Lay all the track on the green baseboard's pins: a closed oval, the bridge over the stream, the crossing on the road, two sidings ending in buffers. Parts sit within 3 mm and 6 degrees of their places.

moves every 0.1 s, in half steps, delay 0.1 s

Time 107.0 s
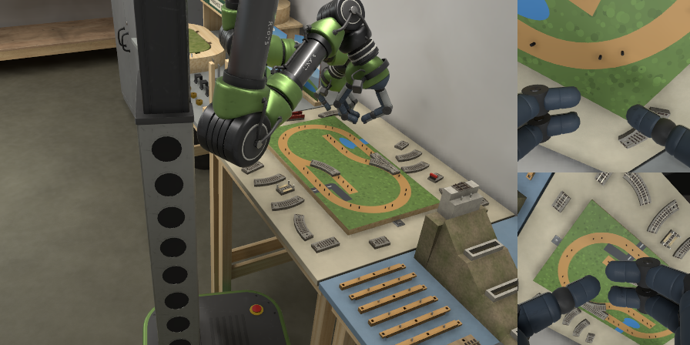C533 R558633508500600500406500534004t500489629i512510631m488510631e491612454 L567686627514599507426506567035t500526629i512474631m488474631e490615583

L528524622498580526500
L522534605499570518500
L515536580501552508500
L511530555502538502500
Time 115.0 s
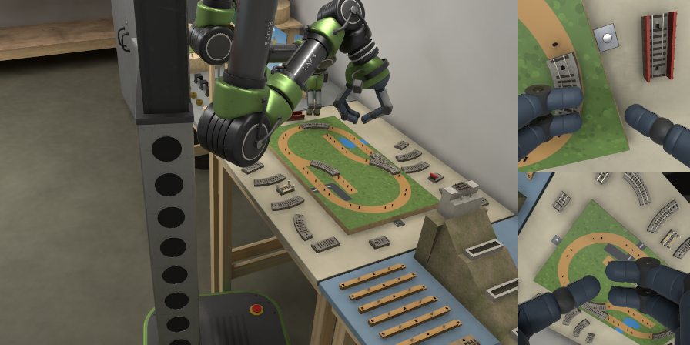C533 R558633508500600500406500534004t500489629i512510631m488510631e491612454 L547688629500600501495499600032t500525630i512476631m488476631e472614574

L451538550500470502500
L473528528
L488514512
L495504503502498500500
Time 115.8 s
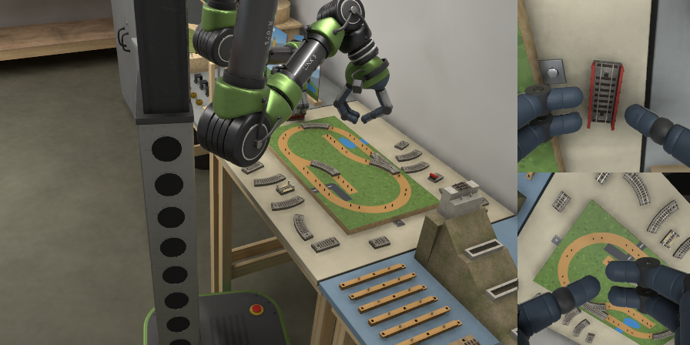C533 R558633508500600500406500534004t500489629i512510631m488510631e491612454 L535695641500600500471500596032t500525630i512476631m488476631e476614572

L500522500
L500528500
L500526500
L500520500
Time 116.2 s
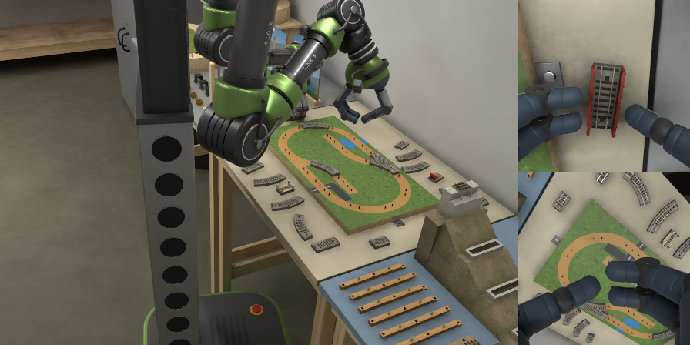C533 R558633508500600500406500534004t500489629i512510631m488510631e491612454 L535698641500600500471500596032t500525630i512476631m488476631e477614573

L498514500
hold
hold
hold
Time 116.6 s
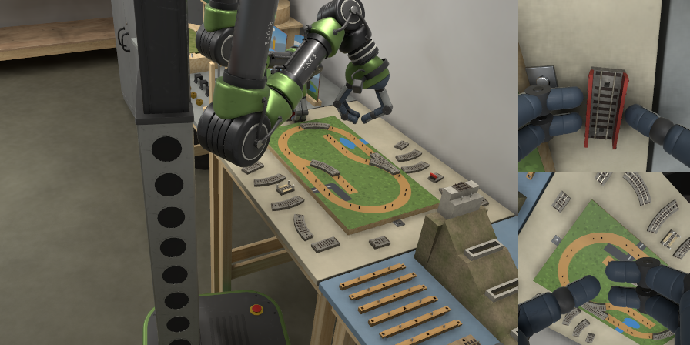C533 R558633508500600500406500534004t500489629i512510631m488510631e491612454 L536701641500600500471500596032t500525630i512476631m488476631e478614574

Lt500496500i500504500m500504500
Lt500495500i500505500m500505500
Lt500495500i500505500m500505500
Lt500495500i500505500m500505500
Lt500499500i500501500m500501500
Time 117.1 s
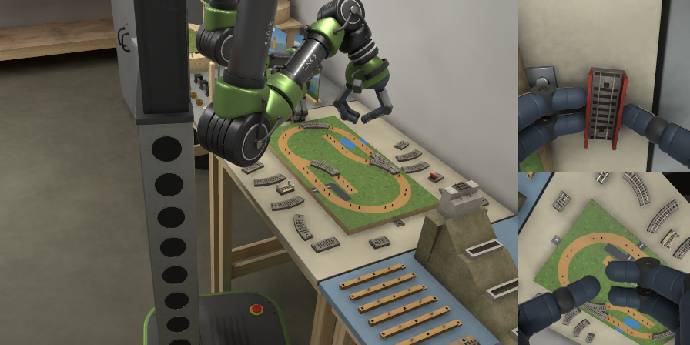C533 R558633508500600500406500534004t500489629i512510631m488510631e491612454 L535701641500600500471500596024t500521630i512480631m488480631e478614574

Lt500497498i500501499m500501499
Lt500495497i500503498m500503498
hold
Li500504498m500504498
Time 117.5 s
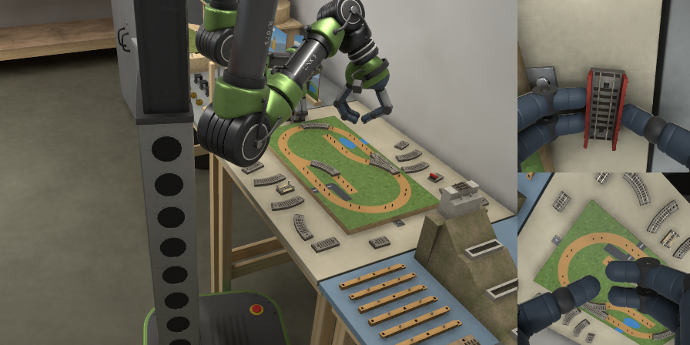C533 R558633508500600500406500534004t500489629i512510631m488510631e491612454 L535701641500600500471500596023t500520629i512480631m488480631e478614574

L500492498t500495498
L500484498
L500470498i500504499
L500458498500502500500
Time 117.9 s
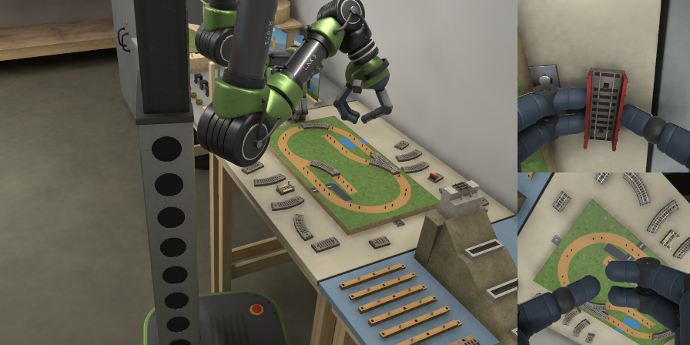C533 R558633508500600500406500534004t500489629i512510631m488510631e491612454 L536700641500600500471500596022t500520629i512481630m488481630e477614573

L510446488500512500500
L524442476500524500500
L544452455500542500500
L564466436500558500500
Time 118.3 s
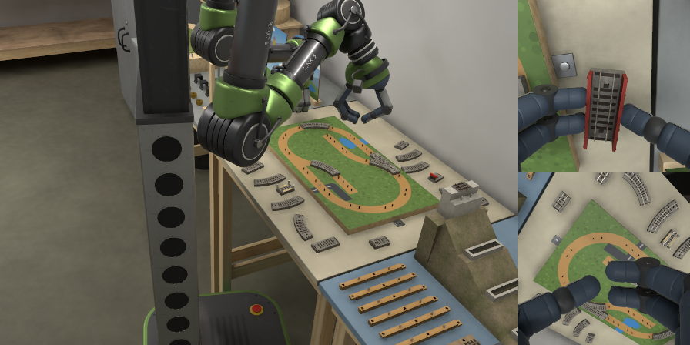C533 R558633508500600500406500534004t500489629i512510631m488510631e491612454 L538691638500600500480500598022t500520629i512481630m488481630e475614572

L583482419500574500500
L595492409500584500500
L600498402498590500500
L602500400498592498500
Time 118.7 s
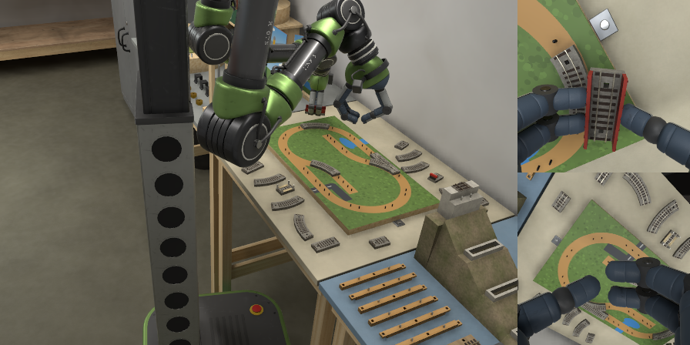C533 R558633508500600500406500534004t500489629i512510631m488510631e491612454 L553687624499600501523499597022t500520629i512481630m488481630e471613574

L605502398498592498500
L602506400498590498500
L593514408498582500500
L580522422498570500500
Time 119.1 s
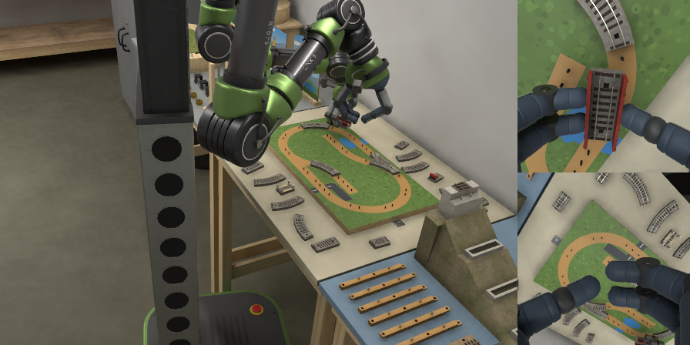C533 R558633508501600500406500534004t500489629i512510631m488510631e491612454 L570688607499600501571500571022t500520629i512481630m488481630e474614580

L561524441498554500500
L544522459498538498500
L524514478498522498500
hold
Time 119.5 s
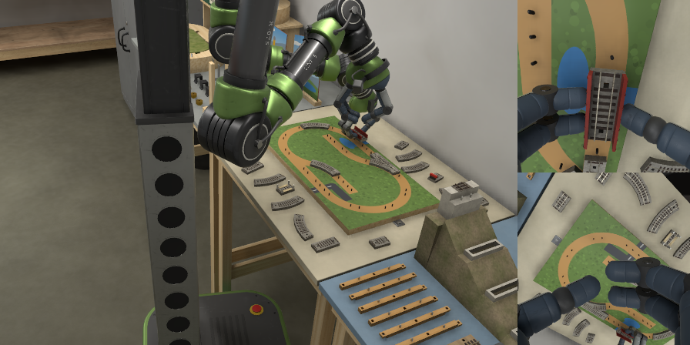C533 R559633508500600500406500534004t500489629i512510631m488510631e491612454 L581692598499600501588500547022t500520629i512481630m488481630e482615582

hold
hold
L498506500498500500500
L498512500
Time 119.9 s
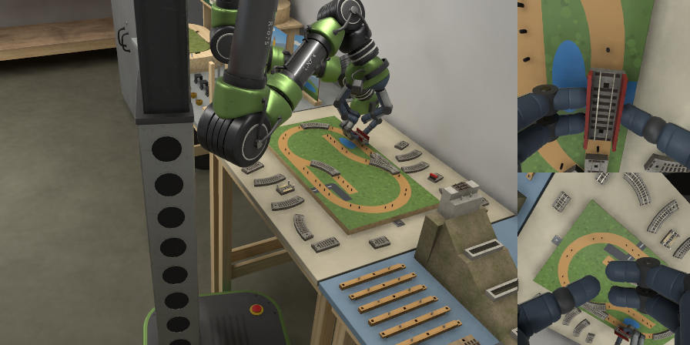C533 R558633508500600500406500534004t500489629i512510631m488510631e491612454 L582693597500600501590500543022t500520629i512481630m488481630e483615582

L498514500498500500500
L498510500
L498510500
L498510500
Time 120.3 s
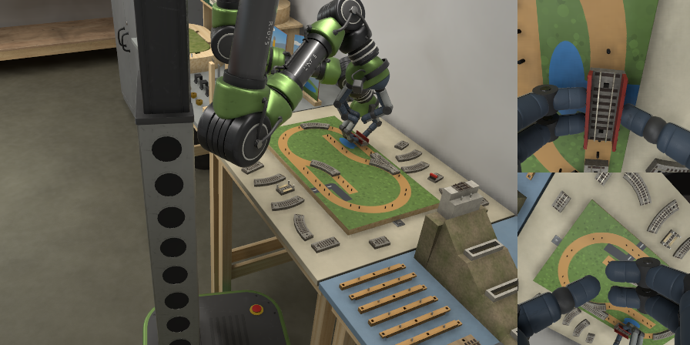C533 R559633508500600500406500534004t500489629i512510631m488510631e491612454 L582695596500600499590500543022t500520629i512481630m488481630e483615582

L498508500
L498506500
L498504500
hold
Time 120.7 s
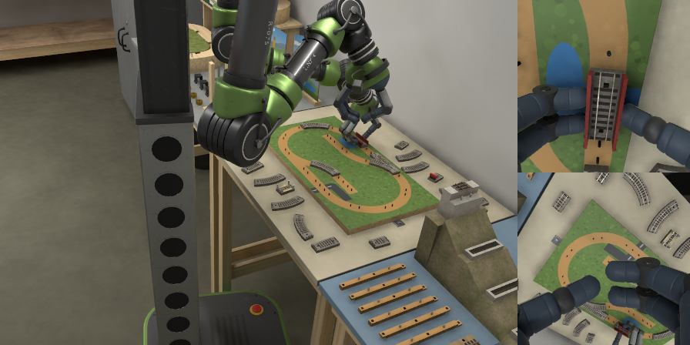C533 R558633508500600500406500534004t500489629i512510631m488510631e491612454 L582696597500600499590500543022t500520629i512481630m488481630e484615582

hold
Lt500497499i500503499m500503499
L498498500t500499500i500501500m500501500
Lt500501500i500499500m500499500
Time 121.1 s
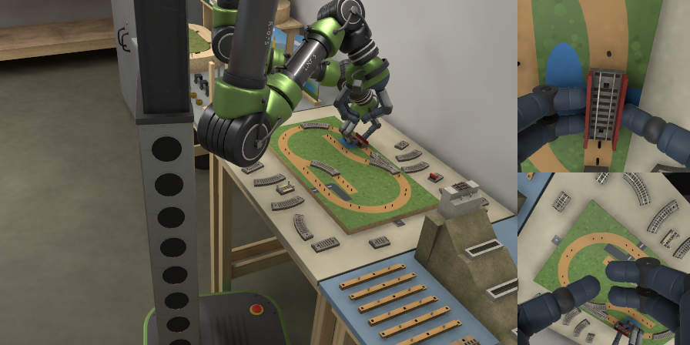C533 R558633508500600500406500534004t500489629i512510631m488510631e491612454 L582697596500600500590500543022t500520629i512481630m488481630e484615582

Lt500502500i500498500m500498500
Lt500503500i500496500m500496500
Lt500504500i500495500m500495500
Lt500505500
hold
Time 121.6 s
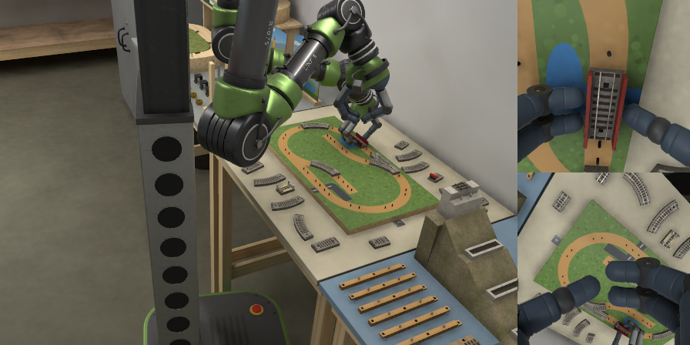C533 R558633508500600500406500534004t500489629i512510631m488510631e491612454 L582697596500600499590500543031t500524630i512476631m488476631e484615582

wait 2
L498498500
L498490500
L498482500
L498468500
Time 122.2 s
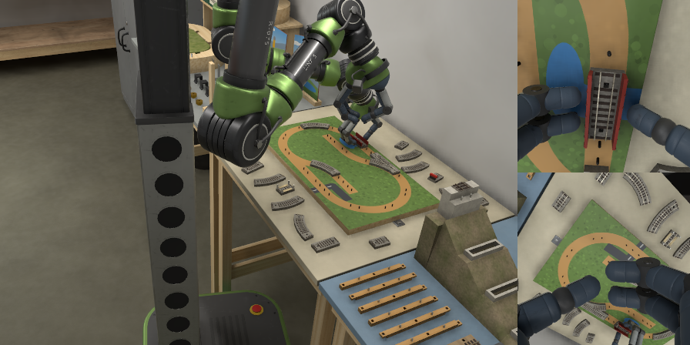C533 R558633508500600500406500534004t500489629i512510631m488510631e491612454 L582696596500600499590500543035t500527630i512475631m488474631e483615582

L496458499
L481460495
L462468487
L431480476
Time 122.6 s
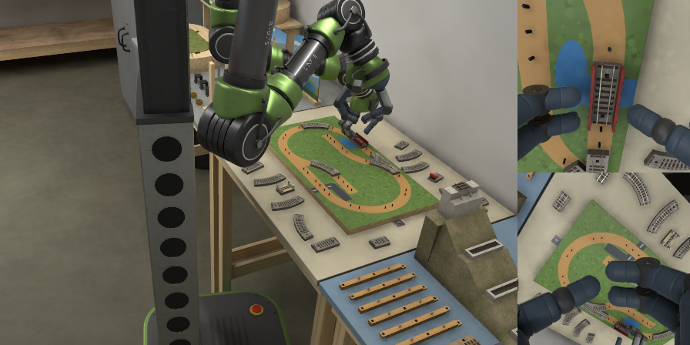C533 R559633508500600500406500534004t500489629i512510631m488510631e491612454 L581690596500600500590500543035t500527630i512475631m488474631e481615582

L408488468
L385494460500502500500
L374496454500504500500
L370498451500506500500
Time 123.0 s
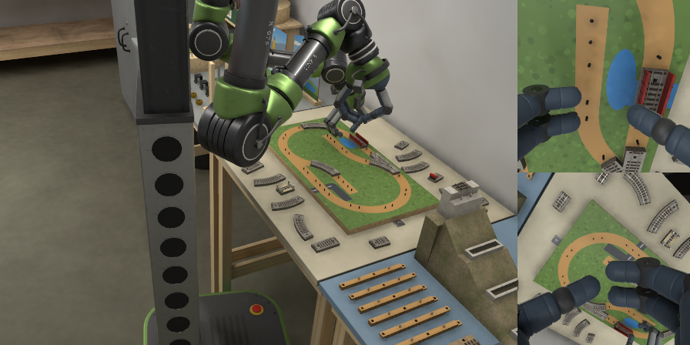C533 R559633508500600500406500534004t500489629i512510631m488510631e491612454 L567687591500600500590500543035t500527630i512475631m488474631e467613582

L372500452500510500500
L378502455498514500500
L384502456498520500500
L390500457498526500500
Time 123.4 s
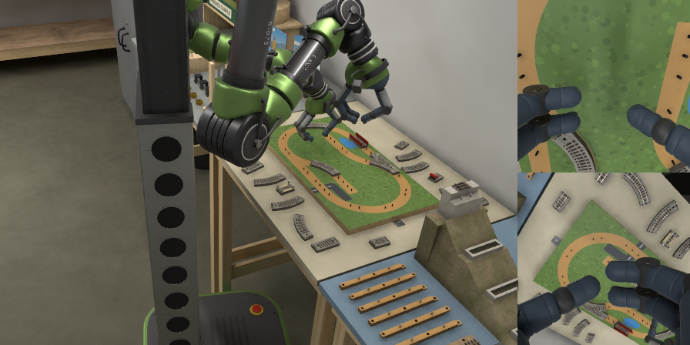C533 R558633508500600500406500534004t500489629i512510631m488510631e491612454 L545687583501600500592499538035t500527630i512475631m488474631e447606588

L396500456500532500500
L404500457500538500500
L413500461500544500500
L425500465498548502500
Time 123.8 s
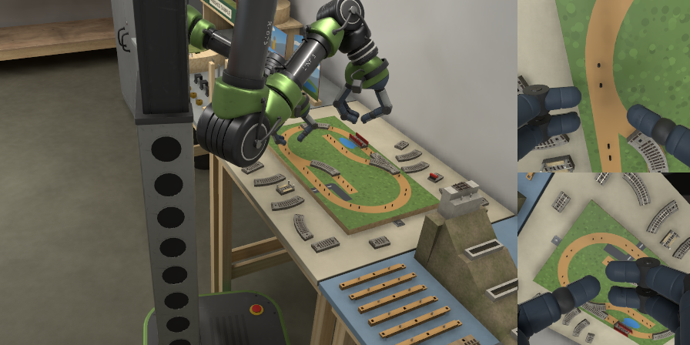C533 R558633508501600500406500534004t500489629i512510631m488510631e491612454 L526687575501600500598499521035t500527630i512475631m488474631e439597608

L436500469498550502500
L442500470498550500500
L448502471500554500500
L450504471500560500500
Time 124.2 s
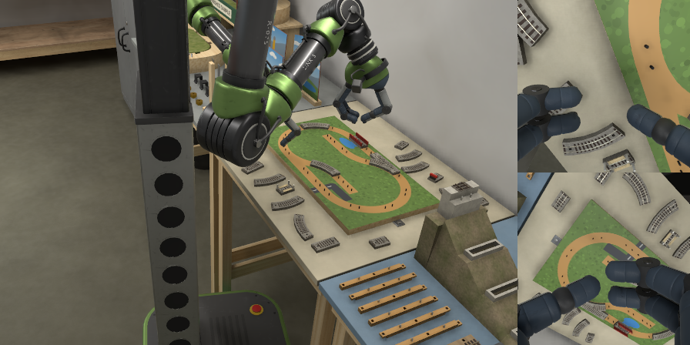C533 R558633508501600500406501534004t500489629i512510631m488510631e491612454 L514687570501600499600499492035t500527630i512475631m488474631e452591633

L452508473500566500500
L452518473500572498500
L456528472500576498500
L465534478500568500500
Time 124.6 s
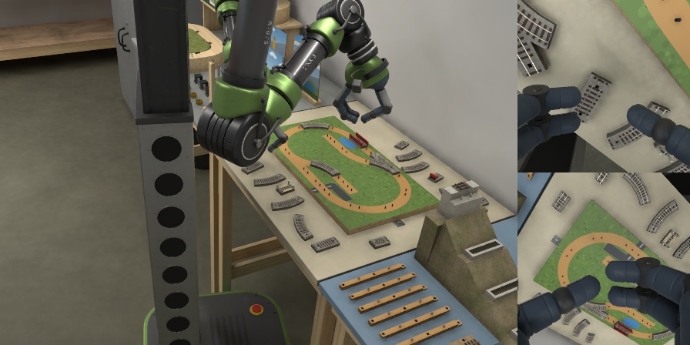C533 R558633508501600500406501534004t500489629i512510631m488510631e491612454 L506689566502600499589498455035t500527630i512475631m488474631e482589647

L472532483500554500500
L481520491498532500500
L489510494498516500500
L496502497
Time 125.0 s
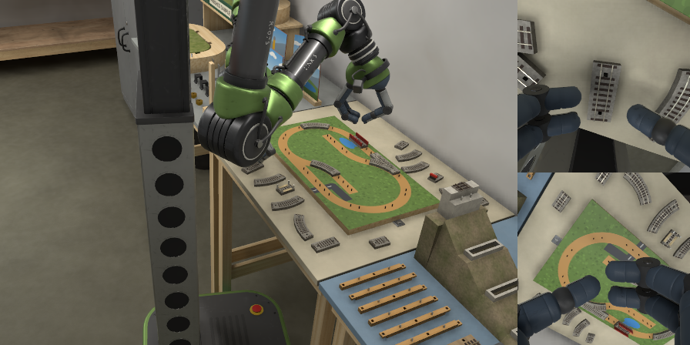C533 R558633508500600500406500534004t500489629i512510631m488510631e491612454 L501694562502600498569498427035t500527630i512475631m488474631e495590646

hold
hold
hold
hold
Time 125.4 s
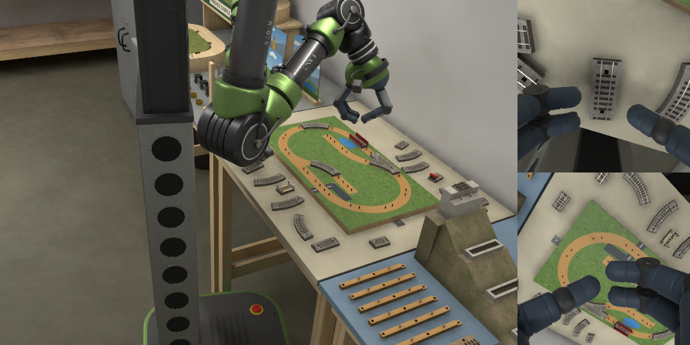C533 R558633508500600500406500534004t500489629i512510631m488510631e491612454 L501695562501600498567497426035t500527630i512475631m488474631e494590647

hold
hold
L500498498
hold
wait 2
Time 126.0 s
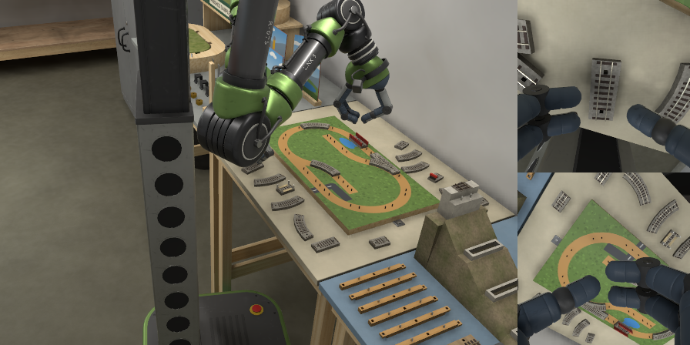C533 R558633508500600500406500534004t500489629i512510631m488510631e491612454 L501694562502600498567497426035t500527630i512475631m488474631e492590647

L498512500
L498524500502500500500
L498530500
L500528500
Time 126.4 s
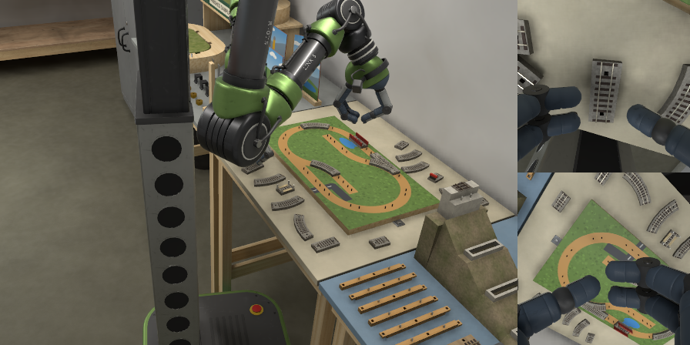C533 R558633508501600500406500534004t500489629i512510631m488510631e491612454 L501696562501600498567497426035t500527630i512475631m488474631e493590646

L498520500
L498514500
L498508500
hold
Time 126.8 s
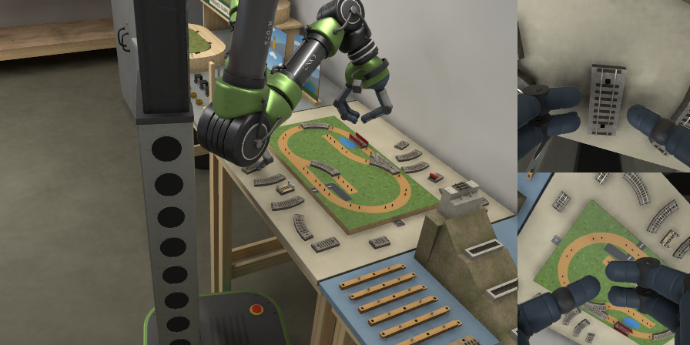C533 R558633508501600500406500534004t500489629i512510631m488510631e491612454 L501700562501600499567498426035t500527630i512475631m488474631e493592644

hold
hold
Lt500496500i500504500m500504500
Lt500495500i500505500m500505500
Lt500495500i500505500m500505500
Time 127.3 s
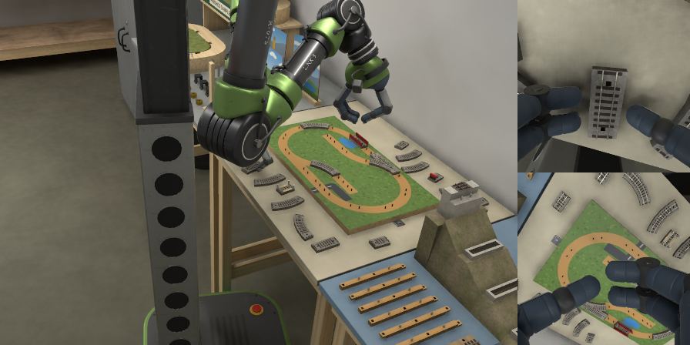C533 R558633508500600500406500534004t500489629i512510631m488510631e491612454 L501701562501600499567498426032t500525630i512476631m488476631e493592644

Lt500495500i500505500m500505500
Lt500495500i500505500m500505500
Lt500495500i500505500m500505500
Lt500495500i500505500m500505500
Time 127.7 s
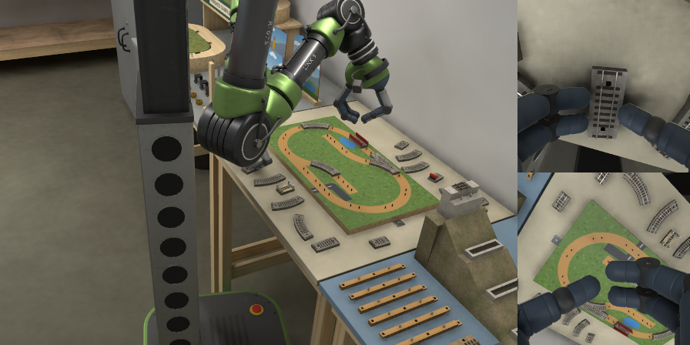C533 R558633508500600500406500534004t500489629i512510631m488510631e491612454 L501701562501600499567498426020t500519630i512482631m488482631e493592644

Lt500499500i500501500m500505500
Lt500498499i500501499m500501499
Lt500496497i500503498m500503498
hold
L500494498t500494497i500505498m500505498
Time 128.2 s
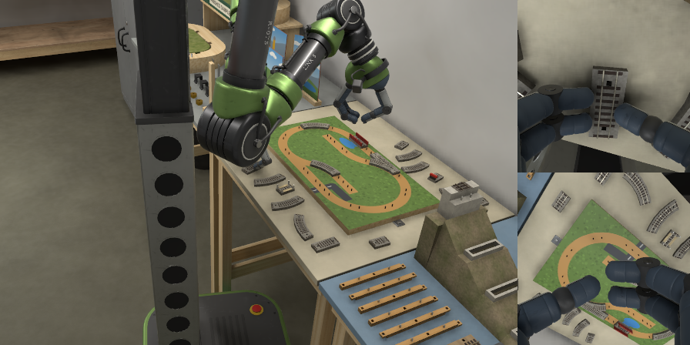C533 R558633508501600500406500534004t500489629i512510631m488510631e491612454 L501701562501600499567498426016t500517629i512484631m488484631e493592644

L498484498
L498470498t500493497i500506498
L500458500500498500500m500506497
L511448504500486500500
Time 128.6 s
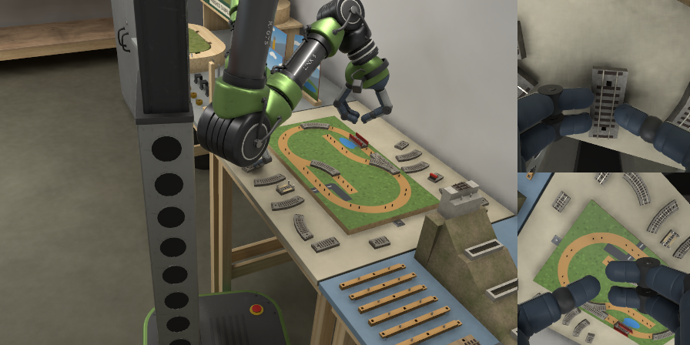C533 R558633508501600500406500534004t500489629i512510631m488510631e491612454 L501698562501600499567498426016t500517629i512484631m488484631e493591645

L525444510500470500500
L534456514500458500500
L540472517500452500500
L542484517500452498500
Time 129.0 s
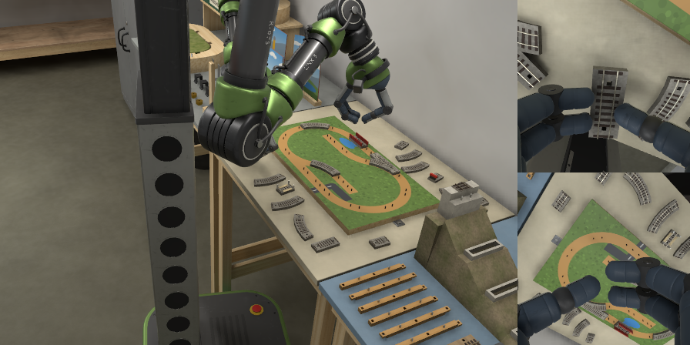C533 R559633508500600500406500534004t500489629i512510631m488510631e491612454 L504691564501600499575498434016t500517630i512484631m488484631e476588647

L548490518500450498500
L553492521500446500500
L561496525500444500500
L566498528500442500500
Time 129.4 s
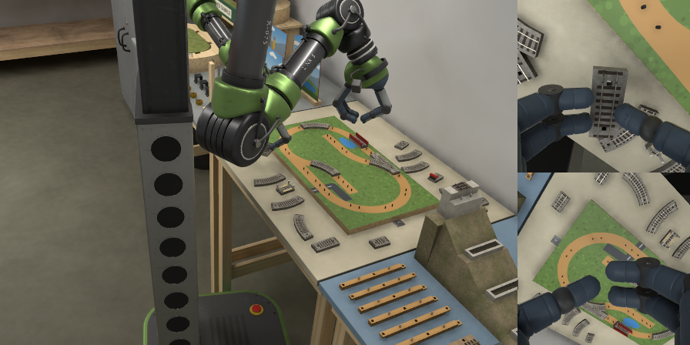C533 R558633508501600500406501534004t500489629i512510631m488510631e491612454 L511688567502600499591498458016t500517630i512484631m488484631e448590633

L579500534502436500500
L593500540502430500500
L602500546502432498500
L606500547500440498500
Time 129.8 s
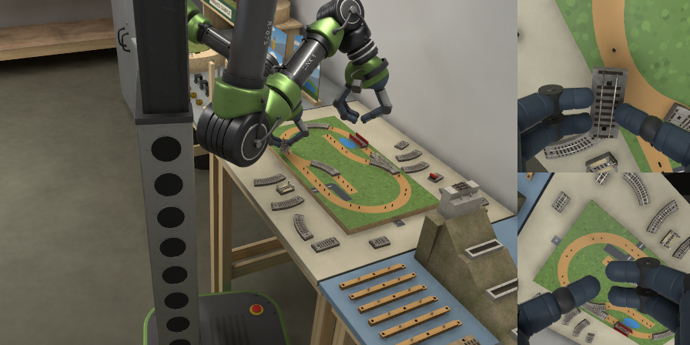C533 R558633508501600500406500534004t500489629i512510631m488510631e491612454 L525687573502600500600498499016t500517630i512484631m488484631e437596609

L606500547500450498500
L606498547500458500500
L603500548502468500500
L602504546502476498500
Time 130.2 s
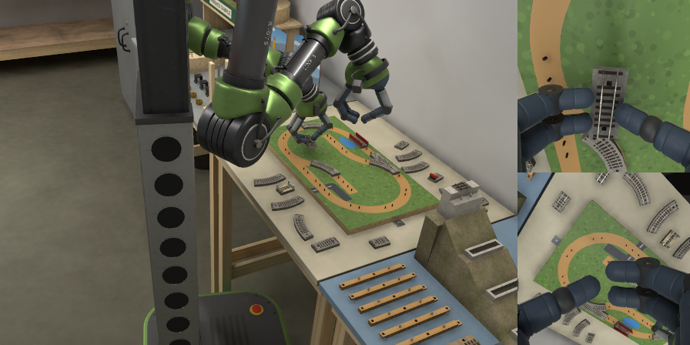C533 R558633508501600500406500534004t500489629i512510631m488510631e491612454 L544688581502600500595498532016t500517630i512484631m488484631e446605591

L591512540502486498500
L577520534502492500500
L556522526500496500500
L539520519
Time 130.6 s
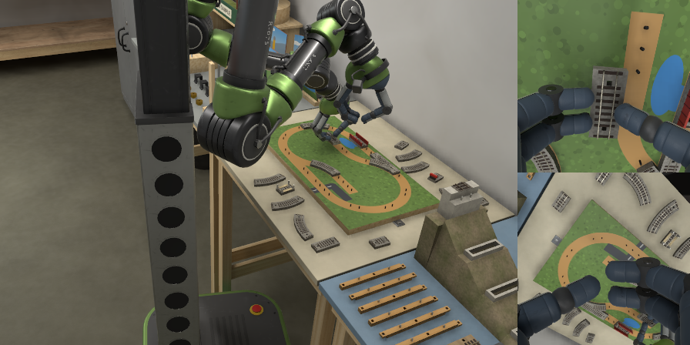C533 R558633508501600500406500534004t500489629i512510631m488510631e491612454 L560689588502600501591498542016t500517630i512484631m488484631e460611583

L520512512
hold
L500500500
hold
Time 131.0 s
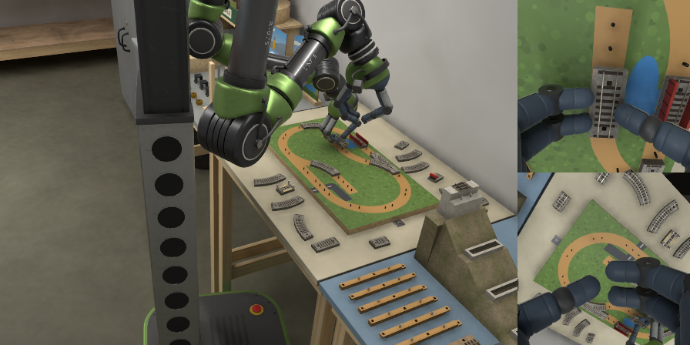C533 R558633508500600500406500534004t500489629i512510631m488510631e491612454 L566692591502600501590498543016t500517630i512484631m488484631e466613582

hold
L498504500
L498510500
L498512500
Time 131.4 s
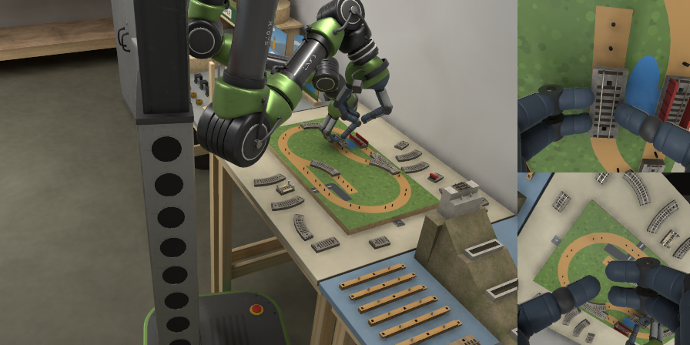C533 R558633508500600500406500534004t500489629i512510631m488510631e491612454 L565692591502600501590498543016t500517630i512484631m488484631e466613582

L498512500
L498510500
L498510500
L498508500
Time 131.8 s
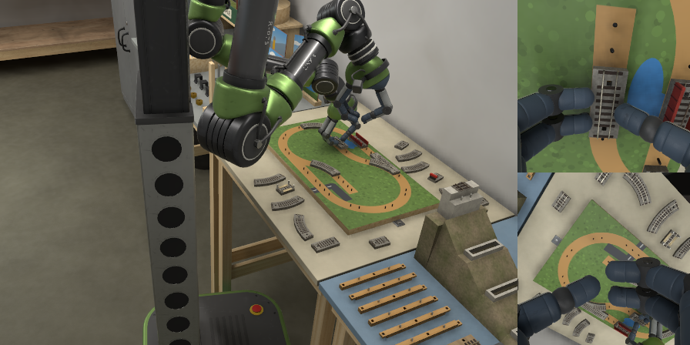C533 R558633508500600500406500534004t500489629i512510631m488510631e491612454 L565695591502600501590498543016t500517630i512484631m488484631e466613582

L498508500
hold
hold
hold
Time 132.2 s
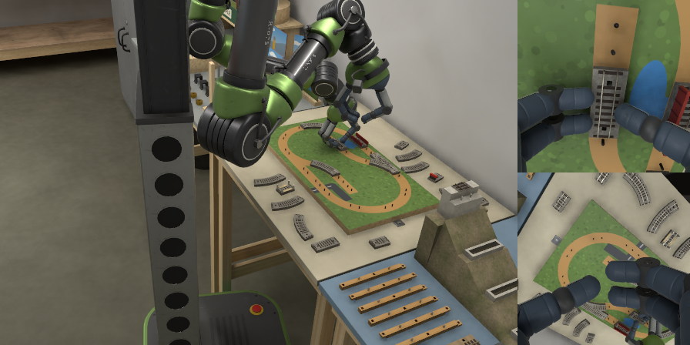C533 R558633508500600500406500534004t500489629i512510631m488510631e491612454 L565696591502600501590498543016t500517630i512484631m488484631e466613582

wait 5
R503500496500504500500 Lt500496498i500503499m500503499
R506500491500510500500 L498498500t500499500i500501500m500501500
R513502482500518500500 L498490500t500502500i500498500m500498500
R516506476500524500500 L498482500t500503500i500497500m500497500
